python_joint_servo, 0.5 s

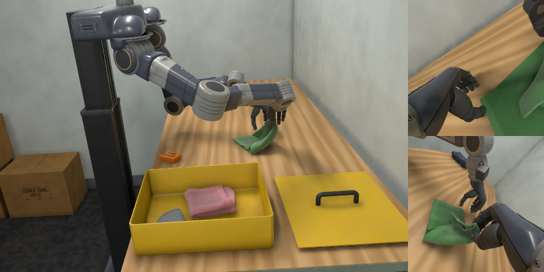R joints 31 68 -91 63 123 -56 -77, 532 -25 119, 0 28 -96, 1 96 28, 2, tips 18 41 122, 22 58 125, 4 58 124, -13 53 122, -28 55 109. L joints 8 16 -27 93 -13 -79 36, 515 140 49, -4 -1 -100, -96 -27 4, 46, tips 15 -17 124, 21 -77 125, 4 -77 126, -13 -78 121, -28 -80 110. Torso joints 627. Base. Camera 325 -1381 639, -4 93 -38, 100 1 -8
right.servo_j([0.546, 1.188, -1.588, 1.105, 2.145, -0.983, -1.345])
right.gripper.move(0.002)
right.move_thumb(0.018, 0.041, 0.122)
right.move_index(0.022, 0.058, 0.125)
right.move_middle(0.004, 0.058, 0.124)
right.move_ring(-0.013, 0.053, 0.122)
right.move_little(-0.028, 0.055, 0.109)
left.servo_j([0.136, 0.285, -0.479, 1.615, -0.222, -1.373, 0.623])
left.gripper.move(0.046)
left.move_thumb(0.015, -0.017, 0.124)
left.move_index(0.021, -0.077, 0.125)
left.move_middle(0.004, -0.077, 0.126)
left.move_ring(-0.013, -0.078, 0.121)
left.move_little(-0.028, -0.080, 0.110)
torso.move(0.627)
base.move(0.000, 0.000, 0.000)

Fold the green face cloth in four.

right.servo_j([0.543, 1.187, -1.587, 1.101, 2.145, -0.983, -1.346])
right.gripper.move(0.000)
right.move_thumb(0.017, 0.054, 0.117)
right.move_index(0.021, 0.047, 0.121)
right.move_middle(0.004, 0.054, 0.123)
left.servo_j([0.132, 0.288, -0.477, 1.594, -0.221, -1.362, 0.637])
left.move_thumb(0.015, -0.016, 0.124)
left.move_middle(0.004, -0.077, 0.125)
